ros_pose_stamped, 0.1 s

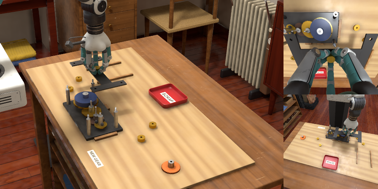R 489 173 911, 0 -1 -100, 81 58 -1, 17, tips 0 -16 146, 15 -5 146, 10 14 147, -10 14 146, -16 -5 146. Base. Camera -70 -1248 1748, 39 75 -53, 89 -46 1
pose: {position: {x: 0.4892, y: 0.1733, z: 0.9112}, orientation: {x: 0.457, y: 0.890, z: -0.006, w: 0.000}}
gripper: {position: 0.0175}
thumb: {thumb_x: 0.0000, thumb_y: -0.0156, thumb_z: 0.1465}
index: {index_x: 0.0154, index_y: -0.0050, index_z: 0.1456}
middle: {middle_x: 0.0104, middle_y: 0.0136, middle_z: 0.1465}
ring: {ring_x: -0.0104, ring_y: 0.0140, ring_z: 0.1464}
little: {little_x: -0.0157, little_y: -0.0049, little_z: 0.1459}
base: {forward: 0.0000, left: 0.0000, turn_left: 0.000}

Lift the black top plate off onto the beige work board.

pose: {position: {x: 0.5202, y: 0.2182, z: 0.9040}, orientation: {x: 0.457, y: 0.890, z: -0.002, w: 0.000}}
gripper: {position: 0.0025}
thumb: {thumb_x: 0.0000, thumb_y: 0.0074, thumb_z: 0.1312}
index: {index_x: -0.0124, index_y: 0.0039, index_z: 0.1248}
middle: {middle_x: -0.0094, middle_y: -0.0126, middle_z: 0.1229}
ring: {ring_x: 0.0084, ring_y: -0.0118, ring_z: 0.1236}
little: {little_x: 0.0140, little_y: 0.0048, little_z: 0.1241}
base: {forward: -0.0001, left: -0.0001, turn_left: 0.000}
